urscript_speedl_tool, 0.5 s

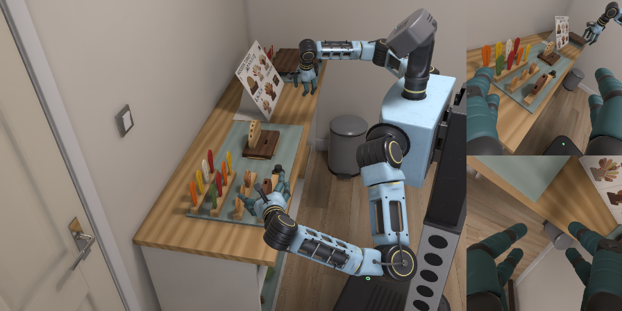R 227 882 1693, -1 94 35, -42 -32 85, 47, tips 19 -27 131, 19 36 134, -19 36 134, -19 -36 134. L 11 803 930, -13 23 96, 92 -35 21, 112, tips 19 66 131, 19 -66 131, -19 -66 131, -19 66 131. Base. Camera 1125, -6 58 81, 100 10 0

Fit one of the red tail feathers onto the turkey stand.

speedl(in_tool([-0.003, -0.002, -0.001, 0.00, 0.00, 0.00]), a=5) # right
rq_move(168) # right
set_thumb([0.000, 0.000, 0.000]) # right
set_index([0.000, -0.012, -0.004]) # right
set_middle([0.000, -0.012, -0.004]) # right
set_ring([0.000, 0.012, -0.004]) # right
speedl(in_tool([0.000, 0.000, 0.000, 0.00, 0.00, 0.00]), a=5) # left
rq_move(0) # left
set_thumb([0.000, 0.000, 0.000]) # left
set_index([0.000, 0.000, 0.000]) # left
set_middle([0.000, 0.000, 0.000]) # left
set_ring([0.000, 0.000, 0.000]) # left
set_base([0.000, 0.000, 0.000])
